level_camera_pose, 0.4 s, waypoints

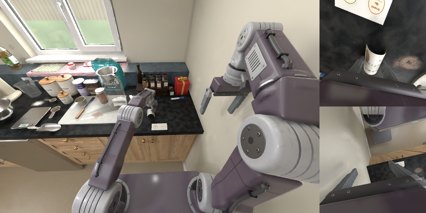R 239 329 305, 0 100 0, -100 0 -3, 110. L -78 674 610, -4 96 29, -99 0 -14, 57. Camera 1608, 0 71 71, 100 0 0
R560582326500600500400500497110 L480668402496596529401500486057

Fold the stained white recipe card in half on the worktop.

L480669402496596528401500486037
